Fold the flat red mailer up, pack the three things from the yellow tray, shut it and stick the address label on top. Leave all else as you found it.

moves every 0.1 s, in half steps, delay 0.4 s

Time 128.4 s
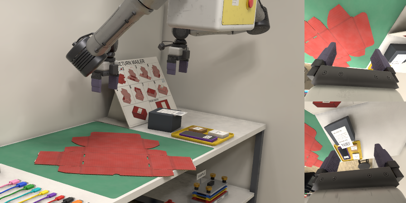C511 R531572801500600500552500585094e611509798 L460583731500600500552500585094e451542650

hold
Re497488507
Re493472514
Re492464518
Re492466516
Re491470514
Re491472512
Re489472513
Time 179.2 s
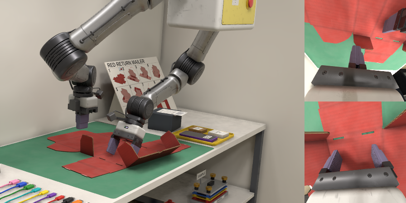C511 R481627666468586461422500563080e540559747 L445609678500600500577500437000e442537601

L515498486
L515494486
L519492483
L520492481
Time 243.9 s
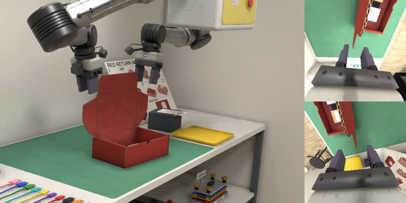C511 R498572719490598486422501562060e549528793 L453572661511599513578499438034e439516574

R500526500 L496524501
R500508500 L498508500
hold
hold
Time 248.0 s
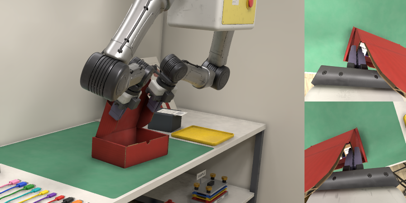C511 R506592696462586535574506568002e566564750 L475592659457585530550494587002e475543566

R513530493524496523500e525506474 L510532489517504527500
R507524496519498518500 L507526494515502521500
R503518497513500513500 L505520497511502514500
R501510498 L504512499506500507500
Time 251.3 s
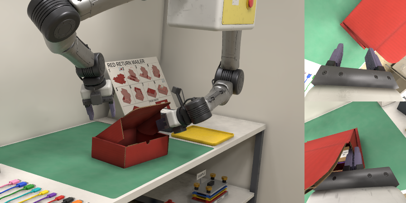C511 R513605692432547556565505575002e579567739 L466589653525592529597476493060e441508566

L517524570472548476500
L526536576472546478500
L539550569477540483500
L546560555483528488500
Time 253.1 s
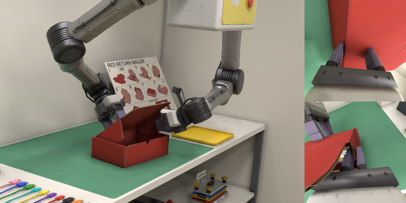C511 R513604692432547556566505575016e579567739 L478608685552574458558433454060e437531637

R548450441500500498500e573494435
R533434422499496494500e569492412
R502424413500494490500e536494401
R468426417499494488500e496500404
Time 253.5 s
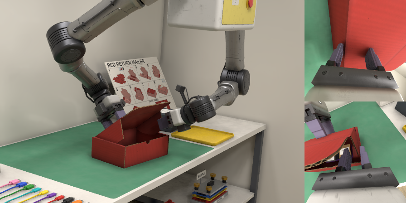C511 R517602689432547556566505575026e584567735 L478608685552575458558433454060e437531637

R448434428497496488500e483496401
R443452450496498491500e480494416
R449470469496498493500
R468486487
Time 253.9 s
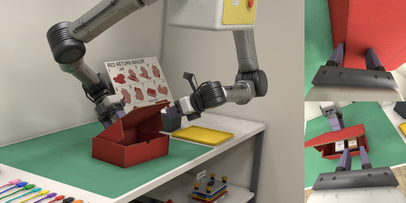C511 R522587672433552554564502577026e597566719 L478608685552574458558433454060e437531637

R487496497
R500500500
hold
hold
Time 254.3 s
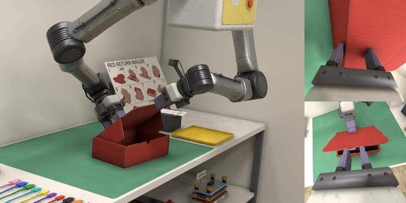C511 R510578662436557551562499578026e592565701 L478608685552574458558433454060e437531637

R495506503
R490514509498502500500 L501500498
R495526505 L503500497
R505536495 L503500497
R510546491 L505500497
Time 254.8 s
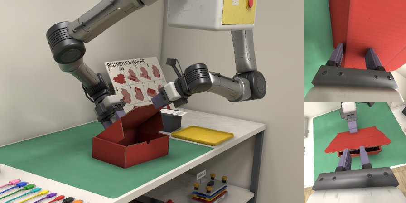C511 R510578662436557551562500578026e591565700 L478608685552575458558433454060e437531637

R507554496 L505500497
R497558505
R490556511
R485538514
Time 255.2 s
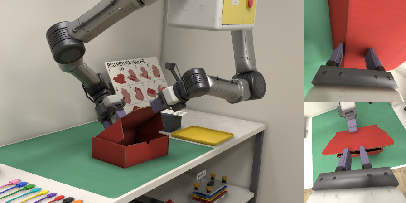C511 R509582662436557551563501578026e591565701 L478608685552575459559433454061e437531636

R490516511
hold
R497502505
hold
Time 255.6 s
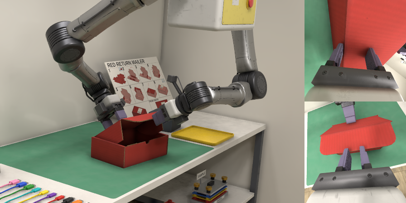C511 R511593661436557551563501578026e591565701 L478608685551576459560435453061e437530636

hold
R492516508e488504509 L505506497
R488530511500500500500
R483536514 L503508497
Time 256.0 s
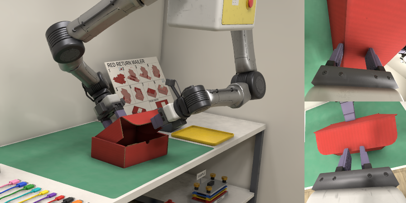C511 R510595662436558551563500578026e591565702 L478607685552575459559434453061e437531636

R481536517 L503510497
R480534519497500495500 L503512497
R479532517493500489500 L503514497
R486526511488500484500 L503518497
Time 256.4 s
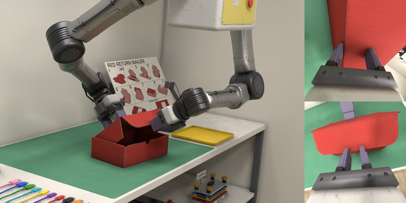C511 R509598662436558551563500578026e589566703 L478608685552575459559434454061e437531637

R493522506483500481500 L505520497
R493518506485500481500 L505518497
R493516506488500484500 L505516497
R497512503 L505516495
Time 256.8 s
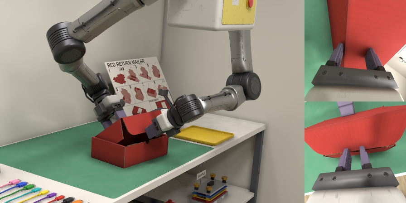C511 R506605665438561549562500578026e587566704 L478608685552574458558433454061e437531637

R502510501497500497500 L505518495
R505508497 L505518495
R507506494e499500502 L505518495
hold
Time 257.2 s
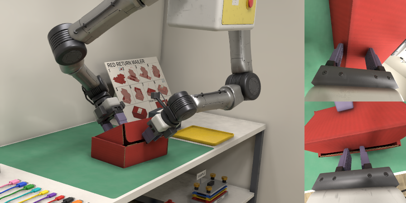C511 R504609666447573542562500578026e587566704 L478611685552575459558433454061e438532637

hold
hold
hold
R507492496 L503512497
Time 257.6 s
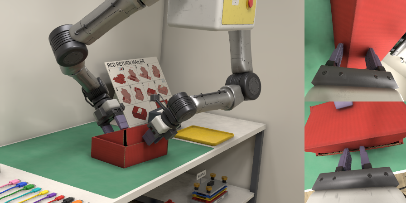C511 R505611665448575541562500578026e587566704 L478612685552575459559434454061e439533638

R516482496502500500500 L503514497
R535472510512494499500 L503516497
R553466533522486497500 L503518497
R563472565535478494500e545498567 L503520497
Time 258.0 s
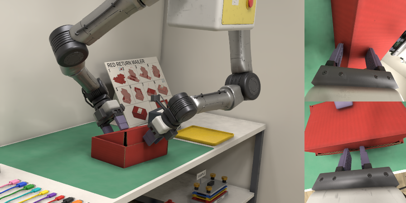C511 R506611666448575542562500578026e586566704 L478613685552575459558433454061e439533638

R560480589546474493500e540498589 L503520497
R551486601552472492500e534494599 L503518497
R544490600552470492500e529488598 L503518497
R538494600552470492500e525482599 L503516497
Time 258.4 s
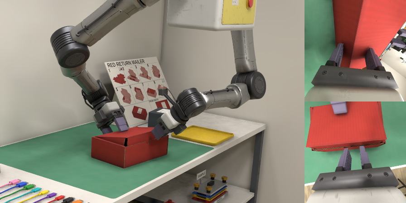C511 R514605670446571546556490582026e592566708 L478615685552574459558433454061e440534638

R536496600552470492500e523476597 L503514497
R536496600552470492500e524470599
R539498602550470492500e524464599
R544502607550472492500e524454599
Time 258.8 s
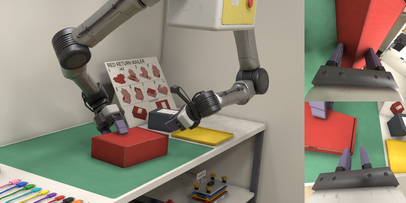C511 R524602691438554556537456582026e600564728 L478617685552574458558433454061e441535639

R549508610548474493500e525446595
R551512611544474494500e523442589
R553514609539476493500e523442579
R554516608537478493500e520444569
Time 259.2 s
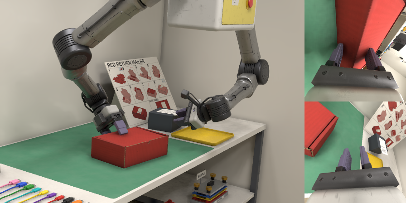C511 R531602713427536558516427566026e604558749 L478617685553574458558432454062e442536639

R556518606536480496500e516446560
R554518608536480496500
R548518608535478494500
R533520603534480494500
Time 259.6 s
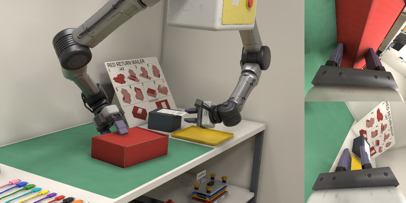C511 R542604737418521553502409541026e609546769 L478617685553573458558432454062e442536639

R510520596528484495500
R483518568518492496500
R468512538508498498500
R476508512
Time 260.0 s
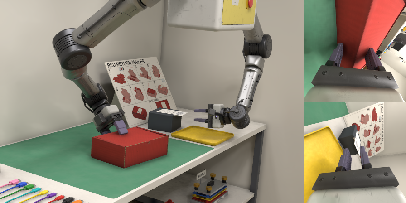C511 R552608761410511543494401515026e612535780 L478617685553574458558432454062e442536639

R493502504
R502500500
hold
hold
